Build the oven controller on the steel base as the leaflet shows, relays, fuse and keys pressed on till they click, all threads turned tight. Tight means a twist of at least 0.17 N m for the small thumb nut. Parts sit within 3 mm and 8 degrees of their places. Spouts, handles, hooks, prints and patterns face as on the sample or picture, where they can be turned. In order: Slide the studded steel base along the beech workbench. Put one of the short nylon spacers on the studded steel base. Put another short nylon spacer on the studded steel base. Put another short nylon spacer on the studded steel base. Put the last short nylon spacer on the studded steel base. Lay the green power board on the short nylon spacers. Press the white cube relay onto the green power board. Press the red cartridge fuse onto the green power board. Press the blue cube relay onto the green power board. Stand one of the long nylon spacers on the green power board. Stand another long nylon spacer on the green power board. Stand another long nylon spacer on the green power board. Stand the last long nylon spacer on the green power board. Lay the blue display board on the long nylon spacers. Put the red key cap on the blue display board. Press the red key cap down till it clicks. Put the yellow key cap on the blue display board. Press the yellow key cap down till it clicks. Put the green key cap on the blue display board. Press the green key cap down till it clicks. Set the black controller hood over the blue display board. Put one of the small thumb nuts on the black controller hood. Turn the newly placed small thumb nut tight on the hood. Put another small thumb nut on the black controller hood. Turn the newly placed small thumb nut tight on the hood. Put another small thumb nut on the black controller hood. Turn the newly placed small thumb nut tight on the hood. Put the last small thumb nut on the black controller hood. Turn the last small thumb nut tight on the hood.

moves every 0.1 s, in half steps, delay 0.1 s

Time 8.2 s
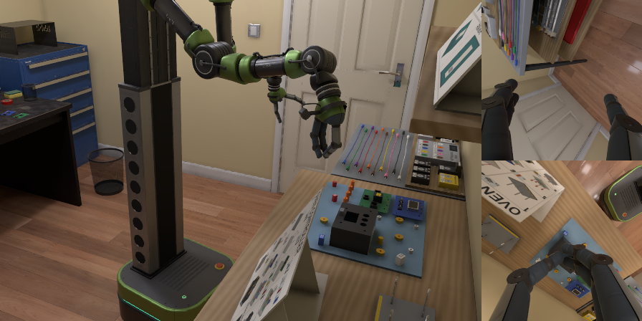C524 R559611519500600500455500590000t500494643i512508647m488508647e481567584 L566670792567574506426567500126t500575645i512426647m488426647e485602725

R459500484500508500500t500530478i500474483m500474483 B501493516
R459498483500508500500t500521485i500481488m500481488 B502493517
R458498481500508500500t500512492i500488493m500488493 B502493518
R456500480500508500500t500506496i500493497m500493497 B502493518
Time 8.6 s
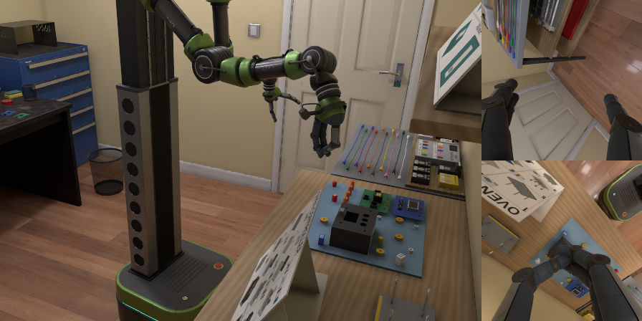C524 R560611519500600500456500590000t500505637i512501643m488501643e482570583 L560670795567574509426567496126t500575645i512426647m488426647e482602725

R453500479500508500500t500501500i500498500m500498500 B501492518
R452498480500508500500t500495503i500502502m500502502 B501492519
R449498479500510500500t500490504i500506503m500506503 B501492520
R448498479500510500500t500491504i500506503m500506503 B502492520
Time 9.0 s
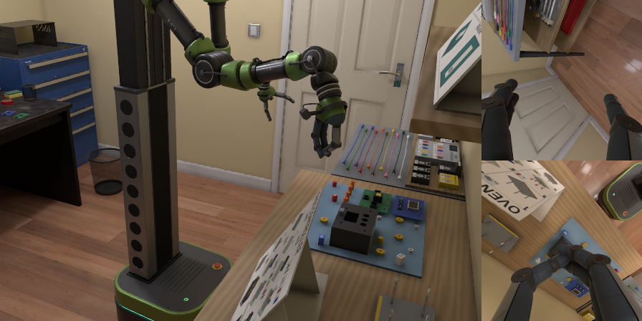C524 R560611519500600500455500589000t500502639i512503645m488503645e481574582 L553670799566574513426567492126t500575645i512426647m488426647e478602725

R448498478500510500500 B502491520
R449500478500510500500 B502491521
R449500477500510500500t500502499i500497498m500497498 B502491522
R445500476500510500500t500518490i500485492m500485492 B502491522
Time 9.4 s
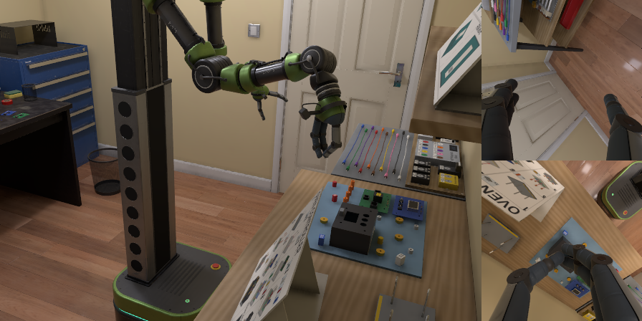C524 R560611519500600500456500590000t500494642i512508647m488508647e482577580 L544670802565574516427567488126t500575645i512426647m488426647e474602724

R444498476500510500500t500528480i500475485m500475485 B502491522
R442498476501510502500t500526481 B502491523
R443498476501512502500t500516489i500485491m500485491 B502491524
R443498475500512500500t500509494i500491495m500491495 B502490524
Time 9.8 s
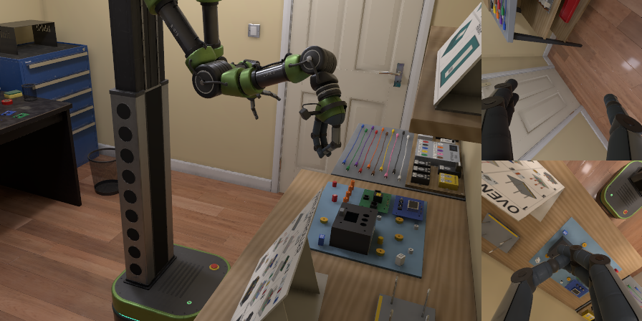C524 R560611519500600500455500589000t500504637i512501643m488501643e482580579 L535670806564574521428567483126t500575645i512426647m488426647e470602723

R442500474500512500500t500504498i500495498m500495498 B502490524
R439500472500510500500t500499501i500500501m500500501 B502490524
R438500472500512500500t500493504i500505503m500504503 B502490525
R437498474500512500500t500491504i500506503m500506503 B502489525
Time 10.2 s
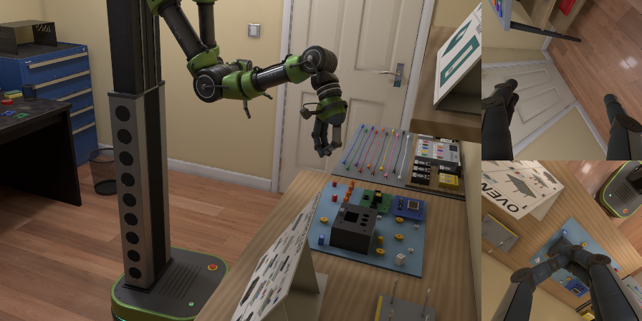C524 R560611519500600500455500589000t500502639i512503645m488503645e483584578 L525670808563574525429567478126t500575645i512426647m488426647e466602721

R439498474500512500500 B502489526
R438498471500512500500 B502489525
R438500473500512500500 B503490526
R436500472500512500500t500511495i500491496m500491496 B503490526
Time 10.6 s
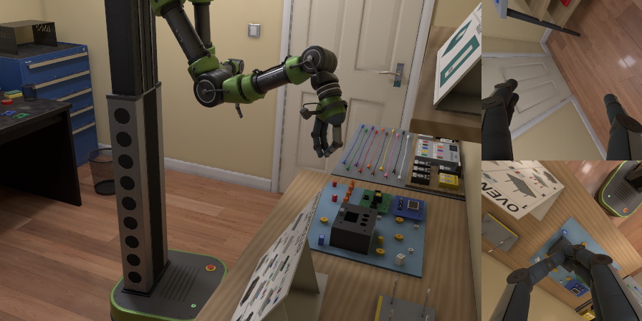C524 R560611519501600500455500589000t500494642i512508647m488508647e483587577 L514670810561574530431567473126t500575645i512426647m488426647e462602719

R437498473500512500500t500524486i500480489m500480489 B503489527
R436498472501512502500t500495503i500500501m500500501 B502489526
R435498472501512502500t500491505 B502489526
R433500471500514502500 B502489526
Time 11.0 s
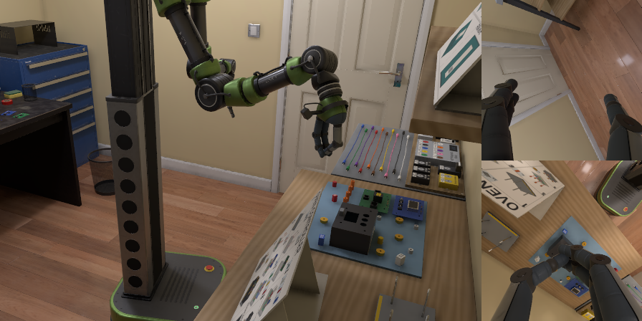C524 R561611520500600501455500589000t500499641i512504646m488504646e484589576 L503670812558574534433567468126t500575645i512426647m488426647e458602717

R434498472500514500500t500494501i500501500m500501500 B502489527
R435500470500514500500t500509494i500490495m500490495 B502489527
R434500471500512500500t500523485i500479488m500480488 B502489527
R435498472500512500500t500529479i500474484m500475484 B503489527
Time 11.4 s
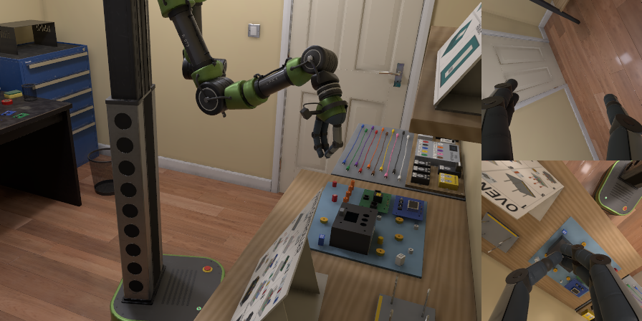C524 R560611520500600501455500590000t500496641i512502645m488503645e485592575 L491670812555574539436567463126t500575645i512426647m488426647e453602714

R433500471500512500500t500521485i500481488m500481488 B503489527
R434498470500512500500t500512492i500488493m500488493 B503489527
R435500471500512502500t500506497i500494497m500493497 B502489527
R435498469498512500500t500501500i500498500m500498500 B502489527
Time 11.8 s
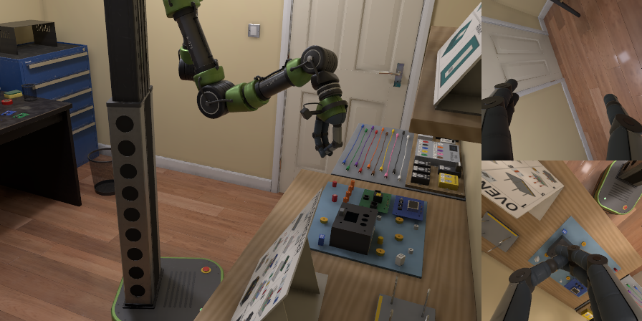C524 R561611520501600501455500589000t500501638i512498643m488499643e486594574 L480670812552574543439567458126t500575645i512426647m488426647e450602711

R434500472498514500500t500495502i500503502m500503502 B502489527
R435498471500514500500t500490504i500507503m500507503 B502489527
R435500472500514502500 B502489527
R436498472500512502500 B503489526
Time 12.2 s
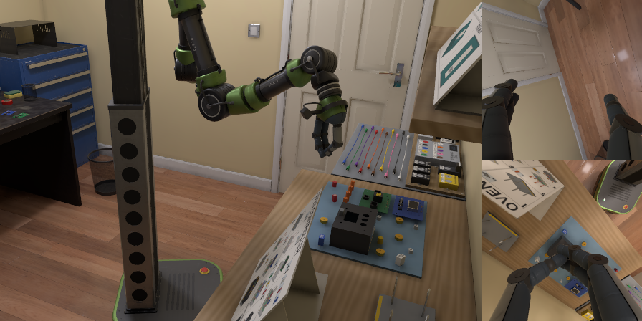C524 R561611520500600500455500589000t500497640i512502645m488502645e487596574 L468670811549574547443567453126t500575645i512426647m488426647e446602708

R436500471500512500500 B503489526
R437500472500512500500t500510495i500492496m500491496 B502489526
R437500471500512500500t500524486i500480489m500480489 B502489526
R436498471500512500500t500530480i500475484m500475484 B502490525
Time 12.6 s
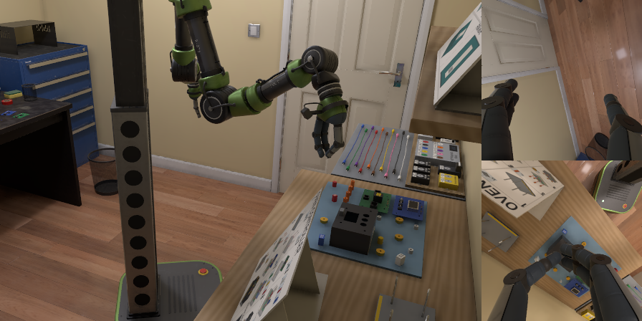C524 R561611520500600500455500589000t500495641i512503645m488503645e488598574 L457670809545574550446567449126t500575645i512426647m488426647e442602704

R436498472500512500500t500520487i500482489m500482489 B502490525
R438498473500512500500t500512493i500488494m500488494 B502490525
R441498474500512502500t500505497i500494497m500494497 B502490525
R441500473500512502500t500500499i500498500m500498500 B502490524
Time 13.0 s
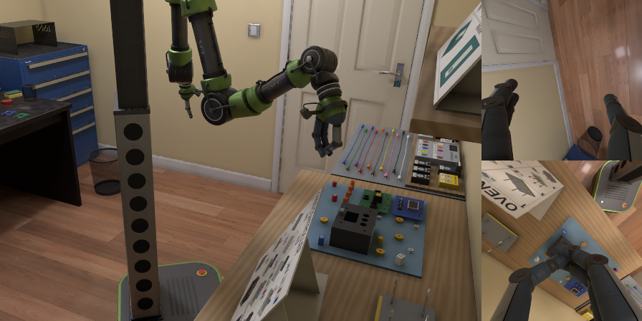C524 R561611520501600500455500589000t500501638i512499643m488499643e490599575 L446670806541574553450567445126t500575645i512426647m488426647e439602701

R441500474500512500500t500495502i500503501m500503501 B502490524
R442500473500510500500t500490504i500507503m500507503 B503490524
R442500472500510500500 B502490524
R444498474500510500500 B502490523
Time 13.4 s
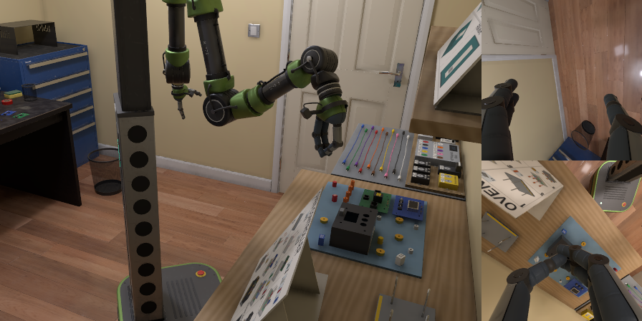C524 R561611521500600501455500589000t500497639i512502645m488503645e491600576 L436670803538574556454567442126t500575645i512426647m488426647e437602697

R444498475500512500500 B502491522
R446498476500510500500t500510495i500491496m500492496 B502491522
R448500478499510502500t500524486i500480489m500480489 B502491521
R448500477500510500500t500530480i500475484m500474484 L498500499 B502491521
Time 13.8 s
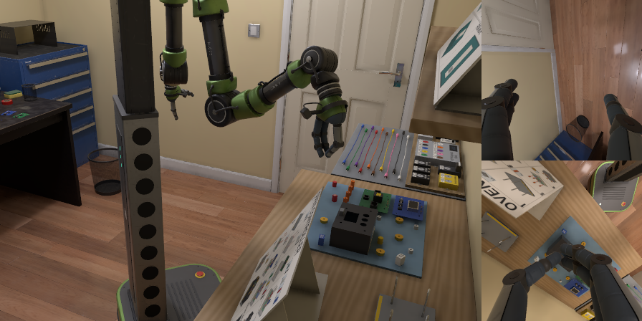C524 R561611521500600501455500589000t500495640i512502645m488503645e492601577 L427670799534574558458567439126t500575645i512426647m488426647e435602694

R449500476500510500500t500520487i500482489m500482489 B502492520
R453500477500510500500t500511494i500489494m500489494 B501492520
R453498478499510502500t500505497i500494497m500494497 B501492519
R452500479499510502500t500500501i500498500m500499500 B502492519
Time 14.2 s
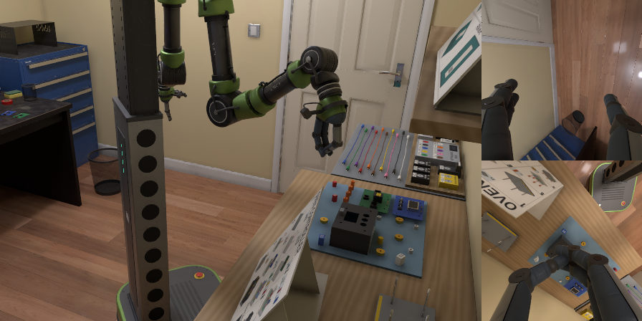C524 R561611521500600501455500589000t500501638i512499643m488499643e493601578 L419670795530574560461567437126t500575645i512426647m488426647e433602691

R454498479500508500500t500494503i500503502m500503502 B502493519
R458500480500508500500t500489505i500507504m500507504 B502493518
R459500479500508500500t500490504i500506503 B501493517
R458500481500508500500 B501493516
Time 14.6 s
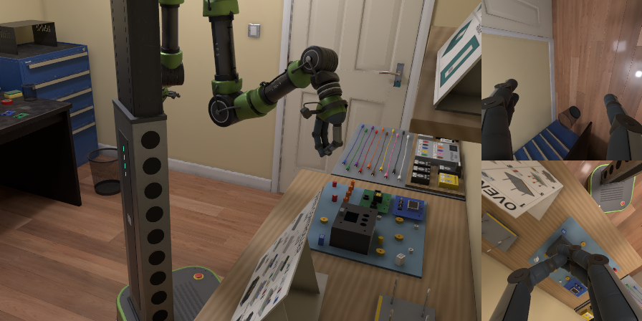C524 R561611521500600501455499589000t500497640i512503646m488503646e495602580 L412670791527574562465567435126t500575645i512426647m488426647e432602688

R460498481500508500500t500496502i500502500m500502500 B501493516
R462498481500506500500t500511495i500491495m500491495 B502494515
R464500484500506500500t500524486i500480488m500480488 B501494515
R467500485500506500500t500530480i500475484m500475484 B501494514
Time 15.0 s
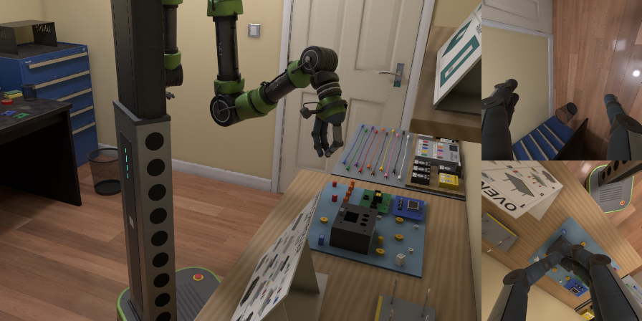C524 R560611521500600501455499589000t500495641i512502645m488502645e496602581 L407670787524574563468567433126t500575645i512426647m488426647e430602685

R468500487499506502500t500521487i500482489m500482489 B501494513
R469500485499506502500t500512493i500488494m500489494 B502495512
R471500486500506500500t500505497i500494497m500494497 B501496512
R473500486500506500500t500501500i500498500m500498500 B501496511
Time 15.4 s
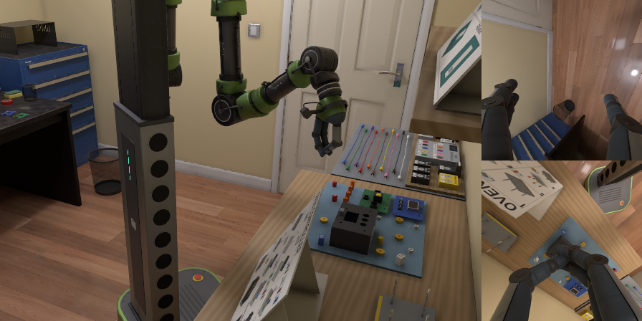C524 R560611521500600501455499589000t500501638i512499643m488499643e497602582 L402670784522574564470567432126t500575645i512426647m488426647e430602683

R474500489500506500500t500495503i500503502m500503502 B501496511
R474500489t500490504i500507503m500507503 B501496510
R477500488500504500500m500506503 B500496509
R481498489500504500500i500505502 B500496508
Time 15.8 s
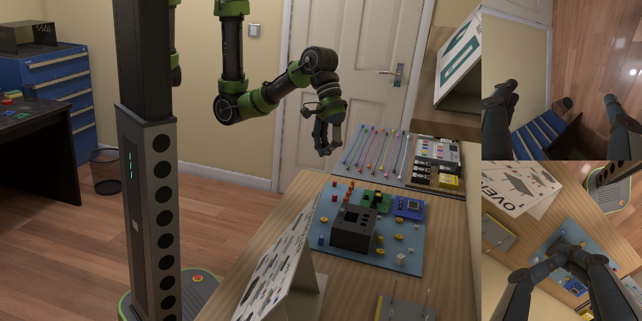C524 R560611521500600501455499589000t500497640i512502645m488502645e498602584 L398670782520574564472567431126t500575645i512426647m488426647e429602681

R481498489 B501497507
R483500490500504500500t500510495i500492496m500492495 B501497507
R486500492t500523487i500480489m500480489 B500498506
R487500495t500529480i500474484m500475484 B500498505
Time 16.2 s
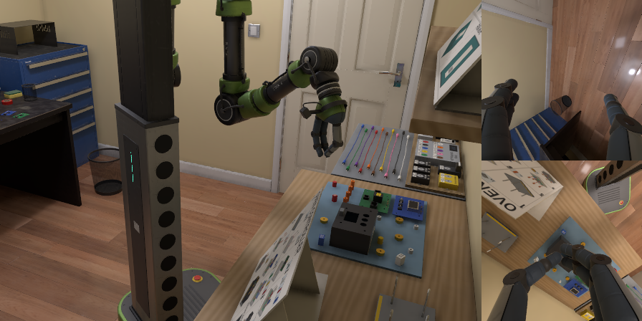C524 R560611521500600501455499589000t500495640i512503645m488503645e499602584 L396670779519574565474567431126t500575645i512426647m488426647e429602680

R487500495500502500500t500520487i500482489m500482489 B500498504
R489500496t500511493i500489493m500489493 B501498503
R493500496t500505497i500494497m500494497 B500499503
R496500495t500500501i500499500m500499500
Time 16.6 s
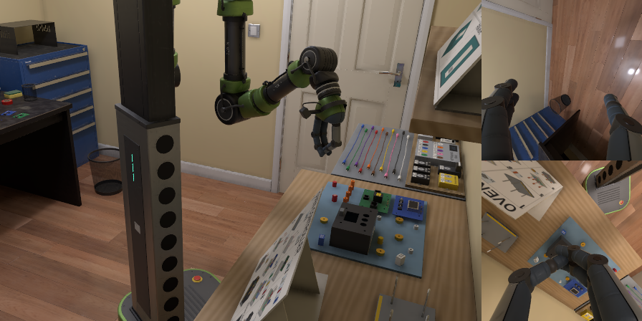C524 R560611521500600501455500589000t500501637i512499643m488499643e499602585 L395670778518574565475567431126t500575645i512426647m488426647e429602679

Rt500495503i500503502m500503502
Rt500490505i500507504m500507504
Ri500506503
R498500499
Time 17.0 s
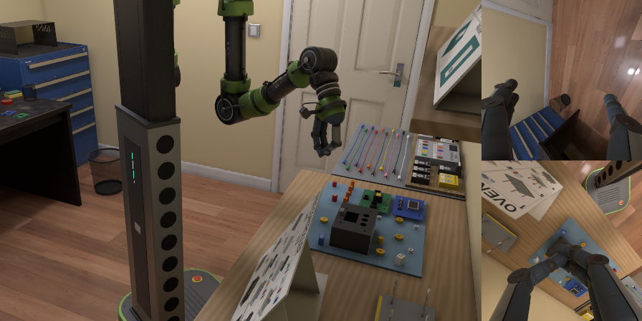C524 R560611521500600501455500589000t500497640i512503646m488503646e499602585 L394670778518574565475567430126t500575645i512426647m488426647e428602679

R498500499t500497501i500501500m500501500
Rt500514493i500488494m500488494
Rt500526483i500478486m500478486
Rt500527481i500477485m500477485
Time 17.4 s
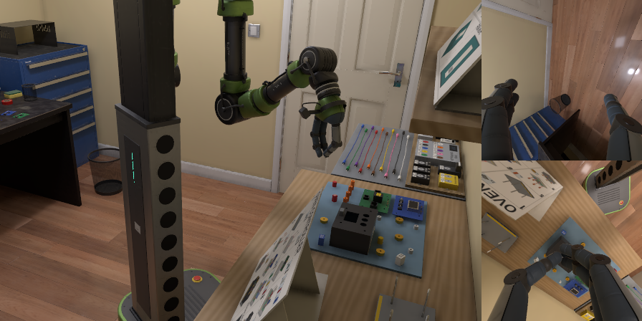C524 R560611521500600501455500589000t500497640i512502645m488502645e499602585 L394670778518574565475567430126t500575645i512426647m488426647e428602679

Rt500517488i500484490m500484490
Rt500509494i500490495m500491495
Rt500503498i500495498m500496498
Rt500498501i500500501m500500501
Rt500493504i500505503m500505503
Rt500490505i500507504m500507504
R498504499t500491504 L498504499
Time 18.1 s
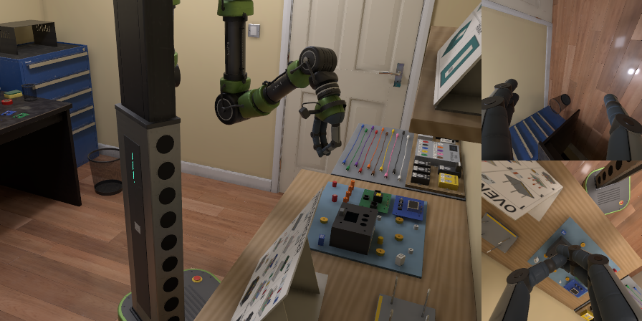C524 R560611521500600501455500589000t500498639i512501645m488501645e499602585 L394670778518574565475567430126t500575645i512426647m488426647e428602679

R498514499i500505502m500505502e500514500 L498514499e500514500
R498528499t500506497i500495497m500495497e500528500 L498526499e500528500
R500542500t500521488i500482490m500483490e501544498 L500540500e500544500
R501554498t500531479i500474483m500474483e499550502 L500552500e500550500
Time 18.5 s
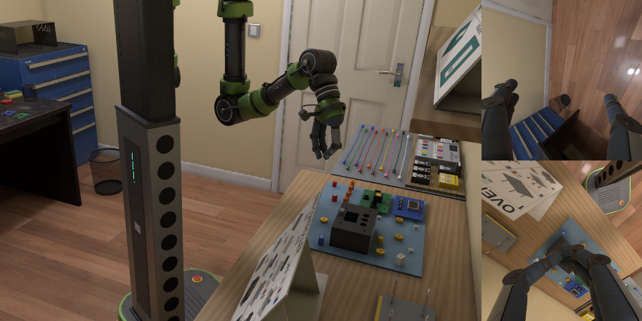C524 R559614521500600501455499589000t500494641i512503646m488503646e499606585 L394673778518574565475567430126t500575645i512426647m488426647e428606679

R501562498t500522486i500481488m500481488e495552504 L500562500e499552502
R498560499t500512493i500488493m500488494e495552504 L500560500e499552502
R498554499t500505497i500493497m500493497e499552502 L498554499e500552500
R498550499t500501500i500498500m500498500e500552500 L499552497e500552500
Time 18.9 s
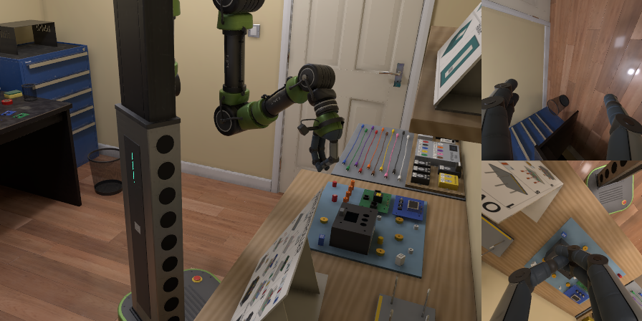C524 R560624521500600501455499589000t500502637i512499643m488499643e498615586 L394683778518574565475567431126t500575645i512426647m488426647e428615680

R499552497t500495503i500502502m500502502e500552500 L499552497e500552500
R499552497t500490505i500507504m500507504e500552500 L501552498e500552500
R500552500t500490504i500507503m500507503e500552500 L500552500e500552500
R500552500e500552500 L500550500e500552500
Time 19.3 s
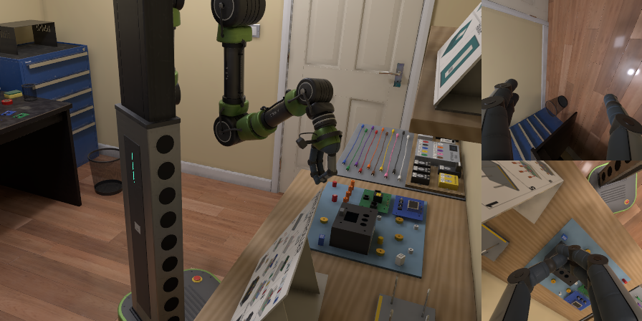C524 R560633520500600501455500589000t500498639i512502646m488502646e498624586 L394692778518574565475567430126t500575645i512426647m488426647e428624680

R500550500m500503501e500552500 L498550499e500552500
R498552499t500510496i500492496m500491496e500552500 L498550499e500552500
R498550499t500523487i500480489m500480489e500552500 L498550499e500552500
R498550499t500530480i500474483m500474483e500552500 L500550500e500552500
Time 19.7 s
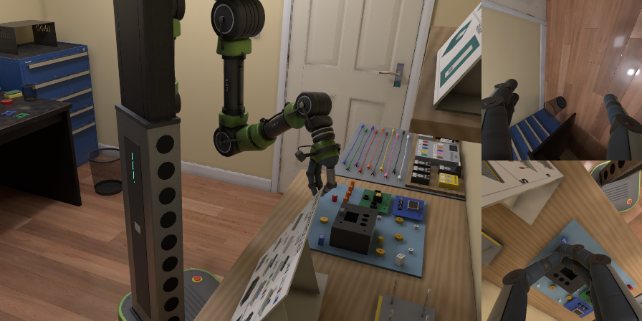C524 R560642521500600501455500589000t500495640i512503646m488503646e498633586 L394701778518574565475567431126t500575645i512426647m488426647e428633680

R499550497t500521485i500481487m500481487e501552498 L500550500e500552500
R501546498t500513492i500487493m500488493e504552498 L500546500e501552498
R501538498t500506497i500493497m500493497e506550494 L498536499e502550497
R500522500t500501500i500498500m500498500e506534494 L499520497e501534498
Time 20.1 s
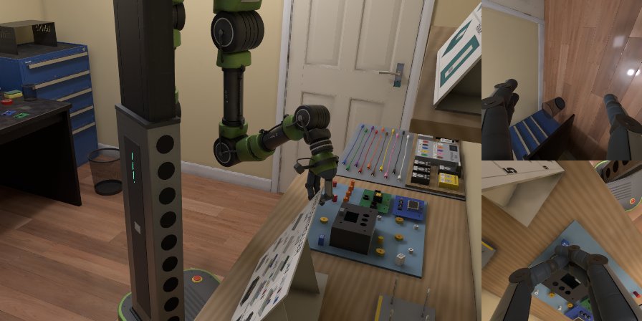C524 R560651520500600501455500589000t500502637i512499643m488499643e499642585 L394710778518574565475567431126t500575645i512426647m488426647e428642680

Rt500496502i500502501m500502501
Rt500490504i500506503m500506503 L500502500
Rt500490504i500507503m500507503 L500502500
hold
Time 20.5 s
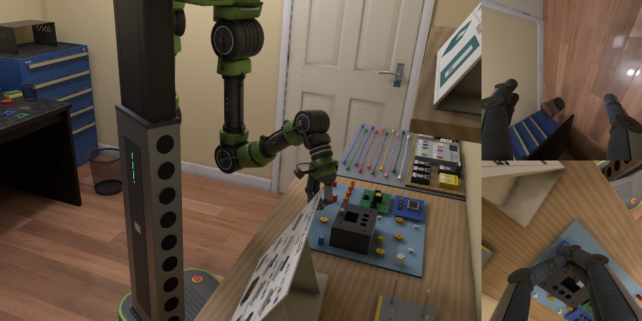C524 R560653521500600501455500589000t500498639i512501645m488502645e499644585 L394711778518574565475567430126t500575645i512426647m488426647e428644679

hold
Rt500505498i500495498m500495498
Rt500520489i500483491m500483491 E492499
Rt500530480i500474484m500474484 E471498
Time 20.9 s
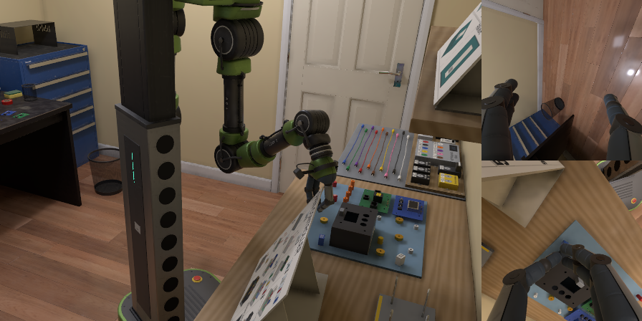C524 R560653521500600501455500589000t500494641i512504646m488504646e499644585 L394712778518574565475567430126t500575645i512426647m488426647e428644679

Ri500478485 E439496
Rt500520486i500481488m500481488 E405495
Rt500518487i500483489m500483489 E375493
Rt500517486 E355491
